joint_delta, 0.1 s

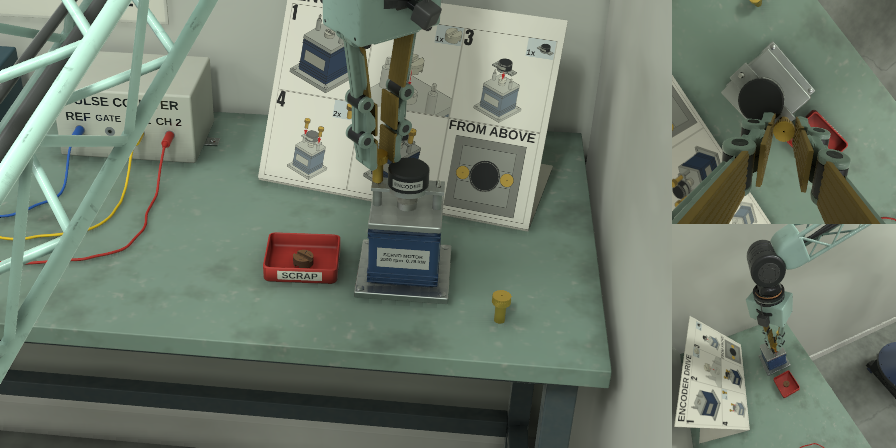R joints 11 67 48 0 65 -52, 1071 -210 199, 0 0 -100, -65 76 0, 23. Torso joints 250. Base. Camera -159 -307 909, 82 10 -56, 12 -99 0

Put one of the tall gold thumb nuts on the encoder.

R499501501500499706477 B500500500
